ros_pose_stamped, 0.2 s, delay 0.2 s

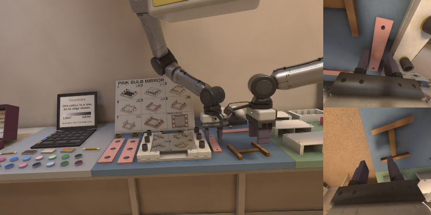R 41 -163 83, 1 0 -100, 92 39 1, 49. L 122 1 33, 0 -1 -100, -36 93 -1, 39. Base. Camera -643 -123 361, 88 40 -24, 40 -92 -8
right_pose: {position: {x: 0.0408, y: -0.1634, z: 0.0833}, orientation: {x: 0.553, y: 0.833, z: 0.002, w: 0.002}}
right_gripper: {position: 0.0490}
left_pose: {position: {x: 0.1221, y: 0.0007, z: 0.0333}, orientation: {x: -0.181, y: 0.984, z: -0.003, w: 0.001}}
left_gripper: {position: 0.0390}
base: {forward: 0.0000, left: 0.0000, turn_left: 0.000}

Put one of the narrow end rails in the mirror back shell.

right_pose: {position: {x: 0.0407, y: -0.1637, z: 0.0834}, orientation: {x: 0.553, y: 0.833, z: 0.002, w: 0.002}}
left_pose: {position: {x: 0.1214, y: 0.0003, z: 0.0136}, orientation: {x: -0.180, y: 0.984, z: -0.003, w: 0.001}}
base: {forward: 0.0000, left: -0.0001, turn_left: 0.000}
